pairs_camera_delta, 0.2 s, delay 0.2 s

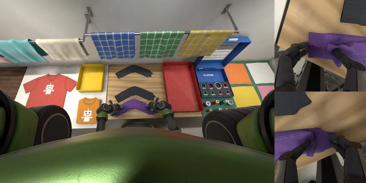R 134 163 1000, 0 36 93, 91 39 -16, 50, tips 0 -34 146, 12 33 147, -12 33 147. L -181 180 993, 0 36 93, 86 -47 19, 73, tips 0 46 146, 12 -44 147, -12 -44 147. Base. Head 0 69. Camera 1016, 0 -36 -93

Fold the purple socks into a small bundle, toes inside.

R: position x=-3 y=-1 z=+1 grip=-7 thumb thumb_x=+0 thumb_y=+3 thumb_z=+0 index index_x=+0 index_y=-4 index_z=+0 middle middle_x=+0 middle_y=-4 middle_z=-1 | L: position x=+3 y=-2 z=+1 rotation rx=+0.0 ry=-0.1 rz=+0.0 grip=-7 thumb thumb_x=+0 thumb_y=-6 thumb_z=+0 index index_x=+0 index_y=+5 index_z=+0 middle middle_x=+0 middle_y=+5 middle_z=+0 | base forward=+0 left=+0 turn_left=+0.0 | head pan=+0.1 tilt=-0.1
